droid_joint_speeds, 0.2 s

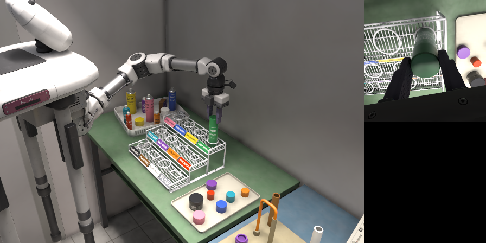R joints -3 112 85 83 69 97 104, 656 -370 241, 0 -1 -100, -12 -99 1, 37. Torso joints 589. Base. Camera -381 -1081 958, 66 56 -51, 65 -76 1

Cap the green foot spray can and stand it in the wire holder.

[0.01, 0.00, 0.01, 0.00, 0.00, 0.00, 0.00, 0.54, 0.000, 0.000, 0.000, 0.00]
